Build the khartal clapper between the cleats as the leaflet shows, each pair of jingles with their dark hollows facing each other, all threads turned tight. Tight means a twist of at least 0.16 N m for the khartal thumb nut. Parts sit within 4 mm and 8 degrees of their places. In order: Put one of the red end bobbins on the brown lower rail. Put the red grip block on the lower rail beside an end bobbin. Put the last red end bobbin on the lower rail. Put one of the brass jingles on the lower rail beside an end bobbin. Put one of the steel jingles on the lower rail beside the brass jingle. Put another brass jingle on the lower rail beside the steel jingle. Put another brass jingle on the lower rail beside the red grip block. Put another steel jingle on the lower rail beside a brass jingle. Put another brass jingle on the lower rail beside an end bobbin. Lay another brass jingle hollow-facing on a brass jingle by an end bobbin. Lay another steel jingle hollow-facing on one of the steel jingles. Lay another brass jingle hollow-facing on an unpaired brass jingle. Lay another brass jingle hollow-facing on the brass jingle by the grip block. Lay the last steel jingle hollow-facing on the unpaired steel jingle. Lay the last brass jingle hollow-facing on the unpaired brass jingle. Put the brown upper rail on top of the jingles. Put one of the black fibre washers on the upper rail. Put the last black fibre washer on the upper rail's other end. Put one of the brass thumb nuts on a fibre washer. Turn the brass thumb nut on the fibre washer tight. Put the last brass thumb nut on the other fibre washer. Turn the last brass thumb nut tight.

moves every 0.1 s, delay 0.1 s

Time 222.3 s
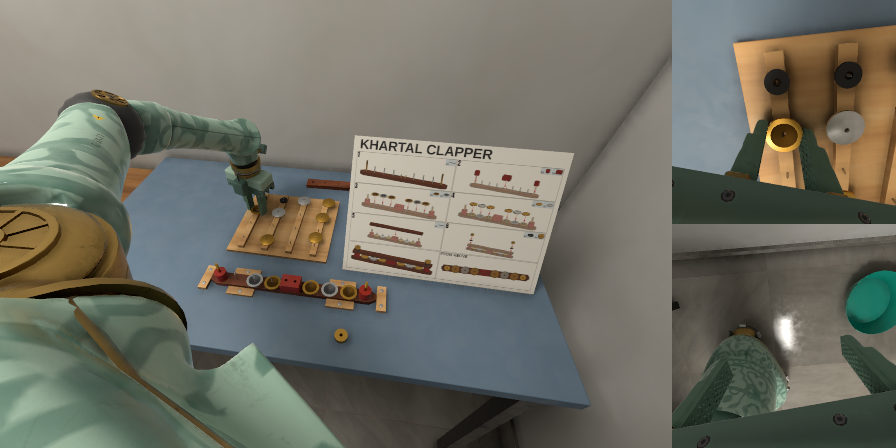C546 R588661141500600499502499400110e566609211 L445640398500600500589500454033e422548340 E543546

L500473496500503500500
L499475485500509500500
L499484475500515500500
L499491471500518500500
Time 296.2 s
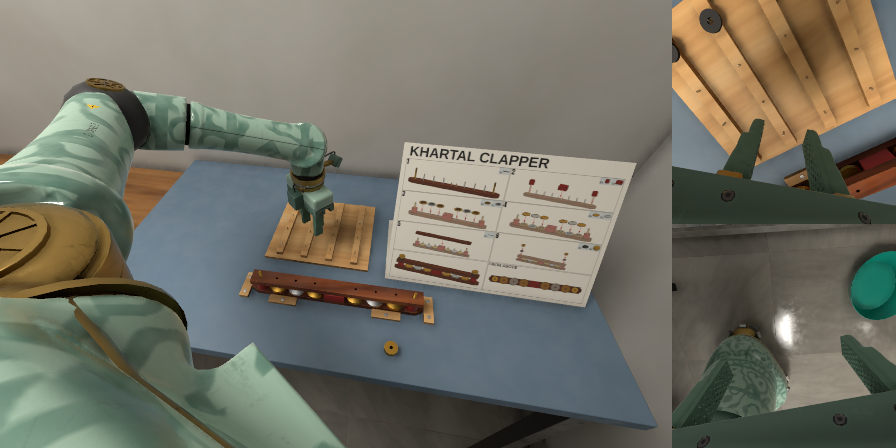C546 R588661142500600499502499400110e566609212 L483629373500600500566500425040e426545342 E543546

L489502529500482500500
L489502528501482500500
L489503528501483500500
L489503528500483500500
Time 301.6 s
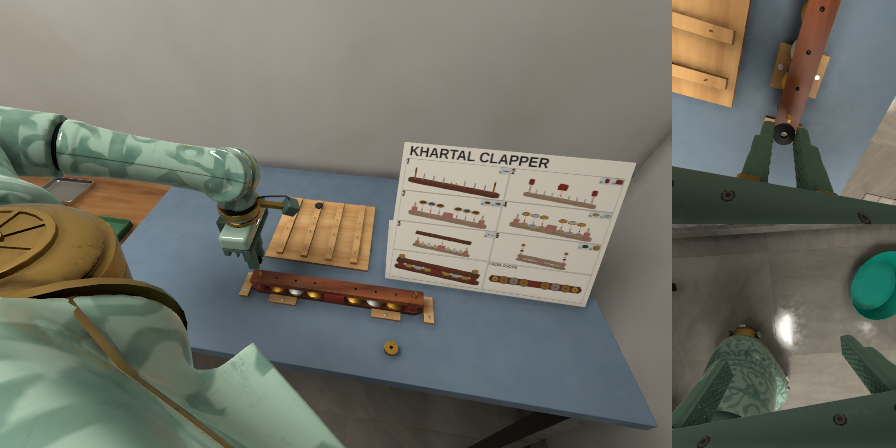C546 R588661142500600499502499400110e566609212 L458622340500600501485501401021e394539319 E543546

L500500500
hold
L500501500
L500505500
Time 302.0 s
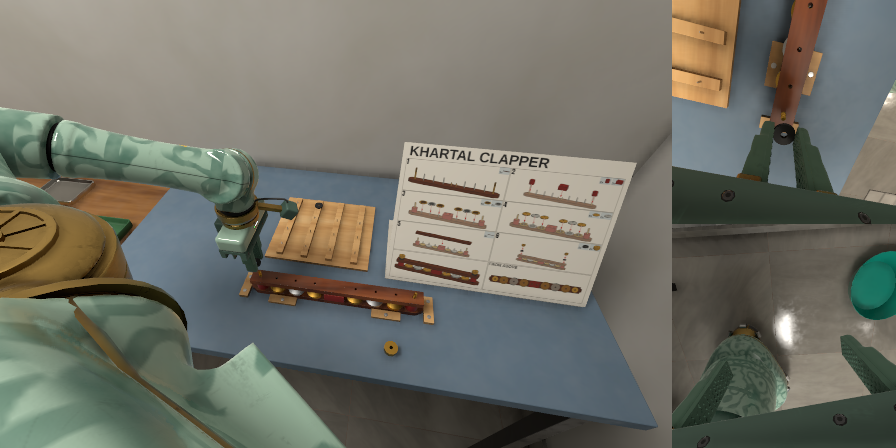C546 R588661142500600499502499400110e566609212 L458622339500600500484500401021e394539320 E543546

L501509501
L502511501
L501511500
L501510500501500500500
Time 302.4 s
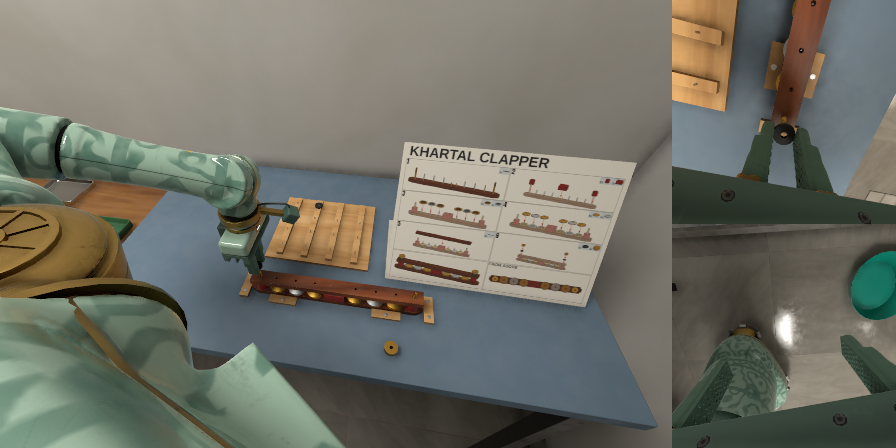C546 R588661141500600499502499400110e566609211 L458626340500600500484500401021e396540322 E543546

L500511500
L500513500
L500513500
L500508500
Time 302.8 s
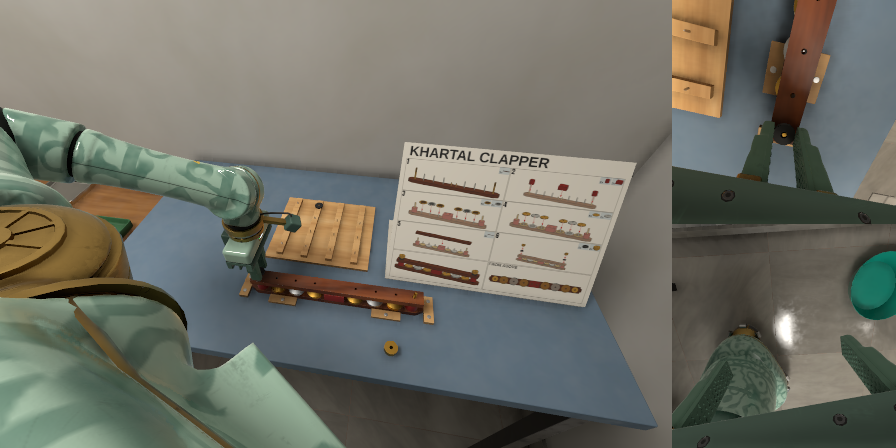C546 R588661142500600499502499400110e566609212 L459632340500600500484500401021e398541324 E543546

hold
L500500500
hold
L500500500500500500519
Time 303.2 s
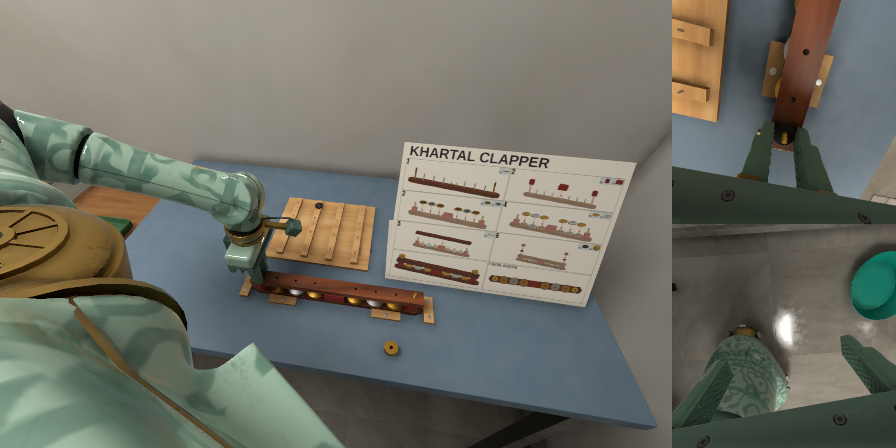C546 R588661142500600499502499400110e566609212 L459633340500600500484500401021e398541324 E543546

hold
hold
hold
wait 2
L501486502500498500500
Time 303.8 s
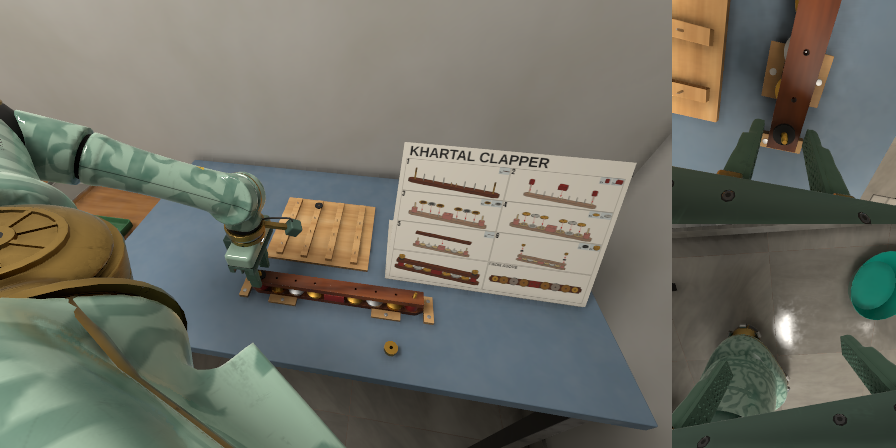C546 R588661142500600499502499400110e566609212 L459633340500600500484500401040e399542324 E543546

L502475505500496500500
L506481513500490500500
L510493522500484500500
L512499526500481500500
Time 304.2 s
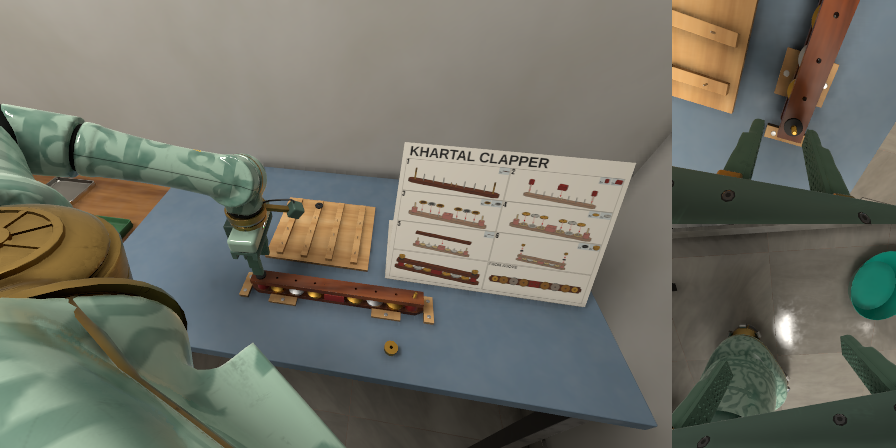C546 R588661142500600499502499400110e566609212 L461626346500600500499500400040e399541325 E543546

L512500526500481500500
L512500526500481500500
L512500527500481500500
L512501527500482500500
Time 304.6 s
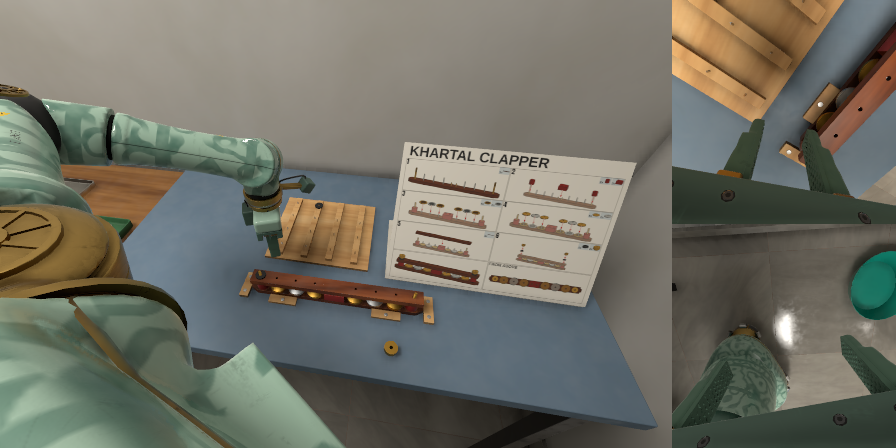C546 R588661142500600499502499400110e566609212 L466627357499600500528500404040e406543331 E543546

L512501526501482499500e518499514
L512501526501481499500e519499513
L512500527501481500500
L511502525500481500500
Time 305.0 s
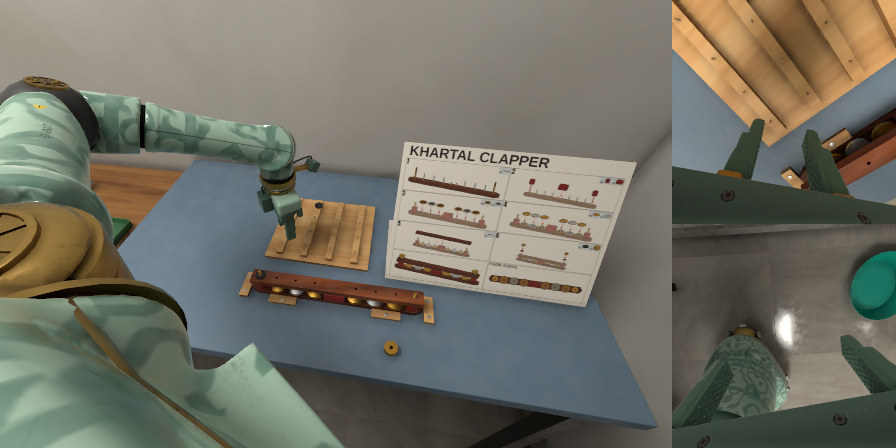C546 R588661141500600499502499400110e566609212 L472627369499600500554500416040e414543336 E543546

L512502526501481500500
L512502526501481500500
L512503526500482499500
L511503526500482499500
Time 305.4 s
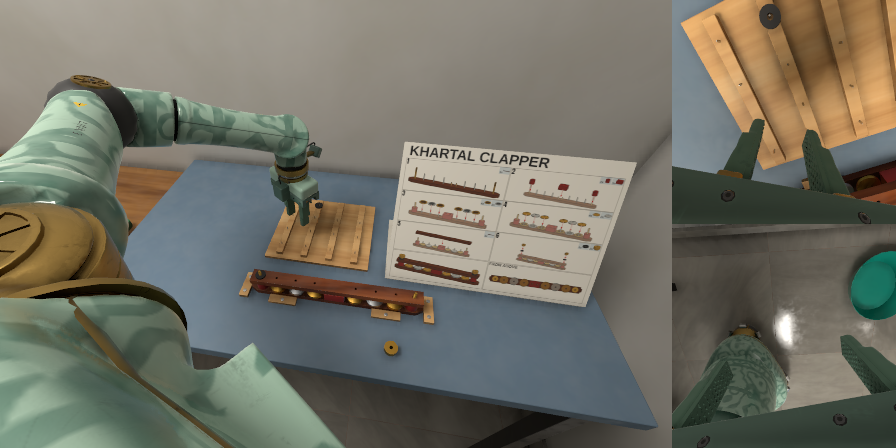C546 R588661141500600499502499400110e566609212 L477629380500600499575500434040e424545341 E543546

L511504526501481500500
L512504526501481500500
L512504526501481500500
L512504526501481500500
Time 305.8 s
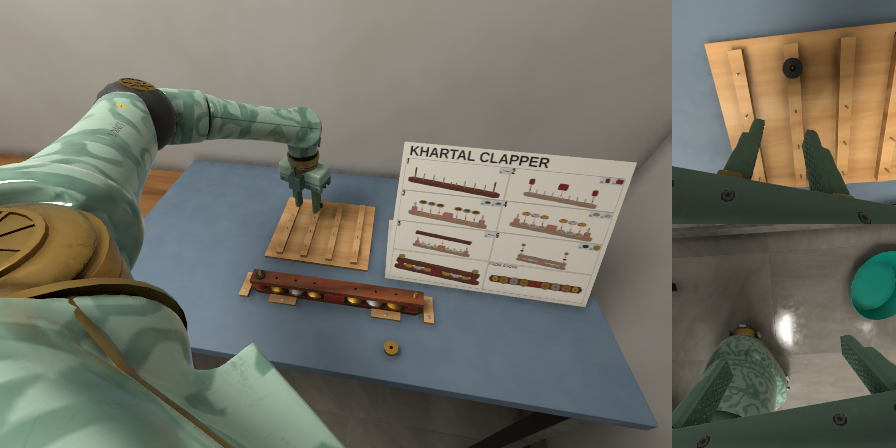C546 R588661141500600499502499400110e566609211 L482631392500600499591500459040e436547345 E543546

L512505525501482500500
L510509522501485500500
L508512518501488500500
L504508510501493500500
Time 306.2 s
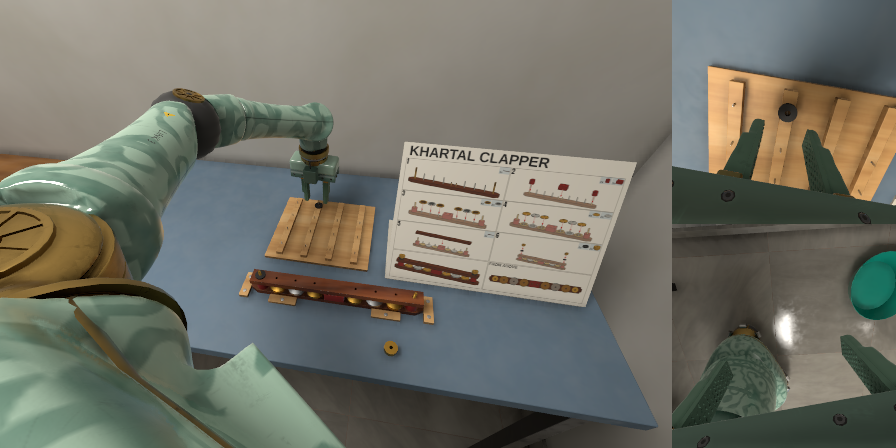C546 R588661141500600499502499400110e566609211 L487634402500600500598500481040e449552346 E543546

hold
L499500500
L499500500500500500500
hold
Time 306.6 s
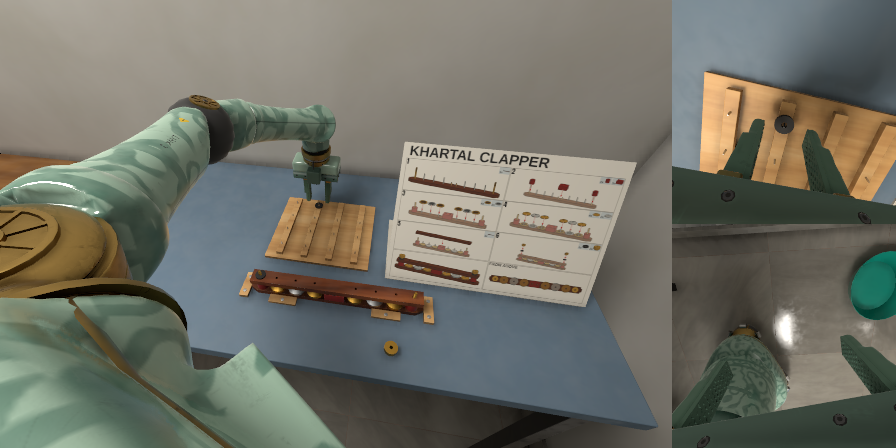C546 R588661141500600499502499400110e566609212 L487635403500600500599500483040e451553346 E543546

hold
L500505500
L500510499
L500512499
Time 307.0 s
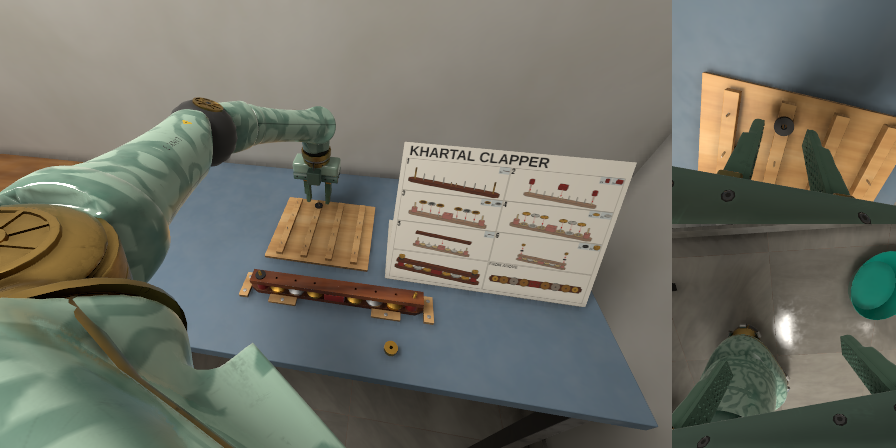C546 R588661141500600499502499400110e566609211 L487637402500600500599500483040e452554346 E543546

L500511500
L500506500
hold
L499500500
